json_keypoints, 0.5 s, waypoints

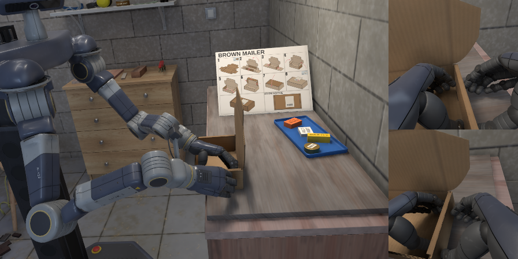R 545 -205 880, 6 70 -71, 100 -9 0, 62, tips 10 9 124, 21 86 126, 4 85 125, -12 86 122, -27 88 109. L 563 -174 866, 25 -55 -79, -97 -17 -19, 60, tips 7 -10 123, 20 -85 126, 4 -86 125, -13 -86 122, -28 -88 109. Base. Camera 570 -969 1390, -8 91 -41, 99 5 -9
{"right": {"points": [537.6, -289.1, 966.1, 504.5, -201.8, 880.3, 586.0, -208.9, 880.6], "thumb": [9.8, 8.8, 123.8], "index": [20.6, 86.4, 125.7], "middle": [4.4, 85.1, 125.0], "ring": [-12.4, 86.4, 121.8], "little": [-27.2, 87.7, 109.5]}, "left": {"points": [533.1, -107.6, 961.6, 524.3, -180.9, 858.8, 602.0, -167.4, 873.9], "thumb": [7.1, -9.8, 123.3], "index": [20.3, -84.7, 125.5], "middle": [3.9, -85.5, 125.0], "ring": [-12.9, -86.3, 121.6], "little": [-27.8, -88.1, 109.1]}, "base": [0.0, 0.0, 0.000]}

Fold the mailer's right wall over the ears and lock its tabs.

{"right": {"points": [550.5, -289.3, 963.6, 511.8, -203.3, 878.5, 595.2, -206.2, 878.6], "thumb": [27.0, 6.8, 124.2], "index": [21.7, 85.5, 126.1], "middle": [4.4, 84.8, 125.0], "ring": [-12.4, 86.2, 121.8], "little": [-27.1, 88.3, 109.2]}, "left": {"points": [529.6, -103.8, 950.8, 523.6, -179.6, 848.8, 604.5, -160.5, 865.0], "thumb": [32.2, -5.7, 123.8], "index": [21.6, -85.4, 125.0], "ring": [-12.2, -86.5, 121.8], "little": [-27.6, -87.5, 109.1]}}
